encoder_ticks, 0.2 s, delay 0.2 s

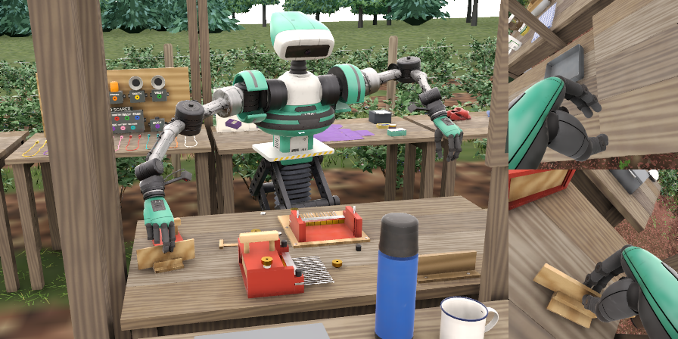R joints 85 66 -106 37 134 -43 -44, 535 -651 899, 0 0 -100, 100 -2 0, 1, tips 15 37 124, 24 52 125, 6 54 125, -10 40 64, -21 39 57. L joints 33 103 -35 126 69 -49 45, 432 377 1008, 0 2 -100, -100 -8 0, 32, tips 15 -23 124, 24 -70 126, 6 -70 125, -10 -40 66, -21 -39 59. Torso joints 292. Base. Camera 1879 -911 1505, -90 35 -28, 37 93 -3
3020,2798,847,2467,3567,1557,1542,1,15,37,124,24,52,125,6,54,125,-10,40,64,-21,39,57,2419,3222,1648,3483,2835,1485,2563,32,15,-23,124,24,-70,126,6,-70,125,-10,-40,66,-21,-39,59,292,0,0,2048

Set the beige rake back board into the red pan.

3032,2804,845,2476,3556,1553,1552,0,17,56,116,21,42,121,5,45,121,-10,40,59,-20,40,54,2419,3222,1648,3483,2835,1486,2563,32,15,-23,124,24,-71,125,6,-71,125,-10,-40,65,-21,-39,59,292,0,0,2048
